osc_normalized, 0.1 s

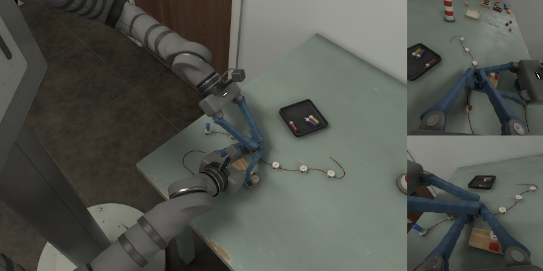R 567 99 821, 58 74 -34, 79 -61 0, 16. L 568 102 846, 65 -54 -54, -62 -79 5, 8. Camera 479 -395 1572, -4 57 -82, 100 5 -2

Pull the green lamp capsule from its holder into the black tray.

[0.000, 0.000, 0.000, 0.000, 0.000, 0.000, 0.82, 0.000, 0.000, 0.013, 0.000, 0.000, 0.000, 0.91]
